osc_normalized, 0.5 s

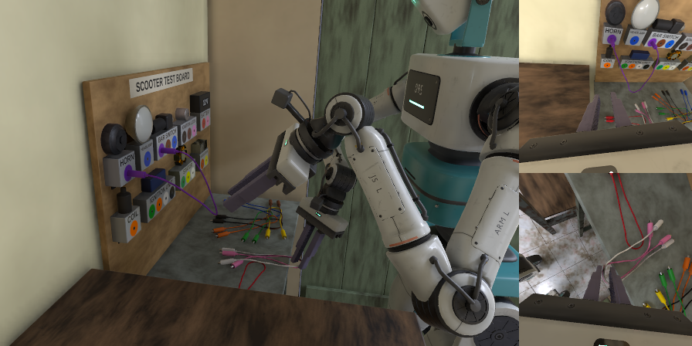R 373 -48 756, 34 4 -94, 72 -65 24, 18. L 518 224 1046, 70 -25 -67, -10 -96 25, 26. Base. Camera 433 871 1320, 6 -94 -33, -100 -7 3

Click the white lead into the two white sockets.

[0.000, -0.001, 0.075, 0.000, 0.000, 0.000, 0.66, 0.000, 0.000, 0.000, 0.000, 0.000, 0.000, 0.59, 0.000, 0.000, 0.000]
